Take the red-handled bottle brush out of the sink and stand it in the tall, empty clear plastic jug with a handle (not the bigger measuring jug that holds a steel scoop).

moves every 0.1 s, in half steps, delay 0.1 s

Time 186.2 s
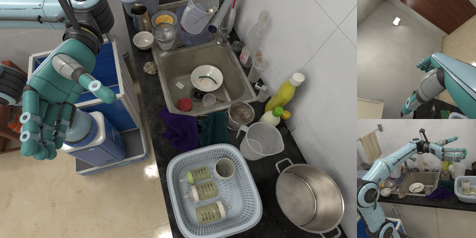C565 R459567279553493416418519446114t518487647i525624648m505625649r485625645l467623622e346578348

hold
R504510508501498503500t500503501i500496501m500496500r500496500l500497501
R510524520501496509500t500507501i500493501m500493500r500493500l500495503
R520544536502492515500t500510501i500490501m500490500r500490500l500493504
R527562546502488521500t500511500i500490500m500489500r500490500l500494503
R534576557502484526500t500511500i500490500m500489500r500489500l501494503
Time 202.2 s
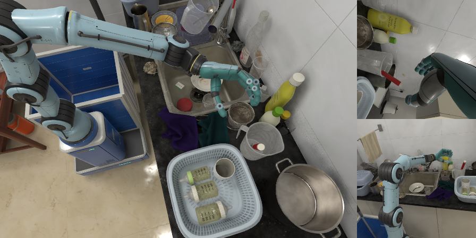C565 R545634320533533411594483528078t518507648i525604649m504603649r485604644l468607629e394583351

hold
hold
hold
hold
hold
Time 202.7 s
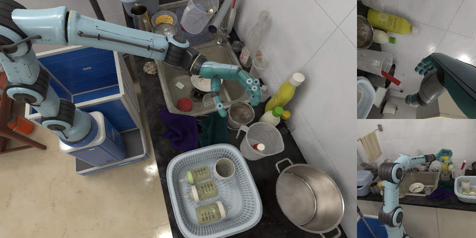C565 R545634320533533411594483528078t518507648i525604649m504603649r485604644l468607629e394583351

hold
hold
hold
hold
hold
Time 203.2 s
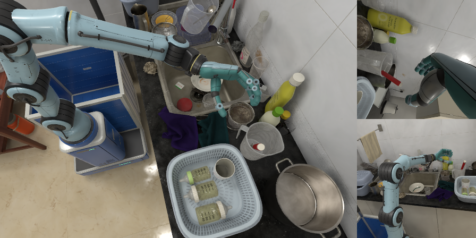C565 R545634320533533411594483528078t518507648i525604649m504603649r485604644l468607629e394583351

done
